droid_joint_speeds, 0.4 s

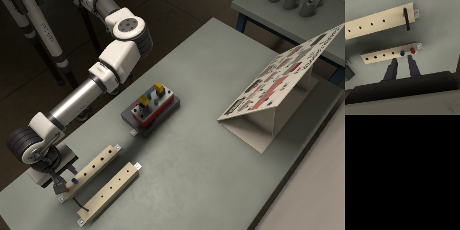R joints 8 97 96 82 83 86 91, 634 -441 94, 1 1 -100, 0 -100 -1, 28. Torso joints 671. Base. Camera 1019 -389 823, -35 36 -87, 74 67 -2

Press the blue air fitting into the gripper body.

[0.01, -0.10, 0.08, 0.01, 0.08, -0.10, -0.02, 0.75, 0.000, 0.000, 0.000, 0.000]
